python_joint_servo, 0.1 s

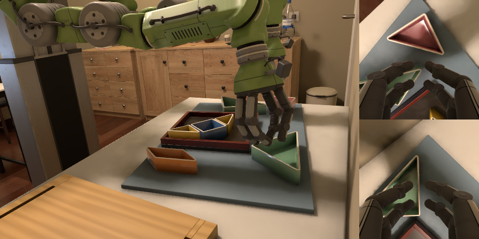R joints -11 44 30 23 136 103 -76, 728 -128 82, 24 -17 -96, -57 -82 0, 18, tips 18 -17 146, 18 17 146, -18 17 146, -18 -17 146. L joints 2 30 58 11 138 122 -80, 643 215 95, 0 0 -100, 81 -58 0, 16, tips 19 16 147, 18 -16 147, -18 -16 147, -18 16 147. Torso joints 630. Base. Camera 858 -658 318, -50 80 -33, 86 50 -9
right.servo_j([-0.190, 0.761, 0.530, 0.406, 2.368, 1.792, -1.335])
right.gripper.move(0.018)
right.move_thumb(0.018, -0.017, 0.146)
right.move_index(0.018, 0.017, 0.146)
right.move_middle(-0.018, 0.017, 0.146)
right.move_ring(-0.018, -0.017, 0.146)
left.servo_j([0.031, 0.517, 1.009, 0.198, 2.404, 2.136, -1.393])
left.gripper.move(0.016)
left.move_thumb(0.019, 0.016, 0.147)
left.move_index(0.018, -0.016, 0.147)
left.move_middle(-0.018, -0.016, 0.147)
left.move_ring(-0.018, 0.016, 0.147)
torso.move(0.630)
base.move(0.000, 0.000, 0.000)

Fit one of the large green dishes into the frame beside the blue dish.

right.servo_j([-0.191, 0.773, 0.463, 0.410, 2.397, 1.723, -1.291])
right.gripper.move(0.009)
right.move_thumb(0.018, -0.012, 0.146)
right.move_index(0.018, 0.013, 0.146)
right.move_middle(-0.018, 0.013, 0.146)
right.move_ring(-0.018, -0.012, 0.146)
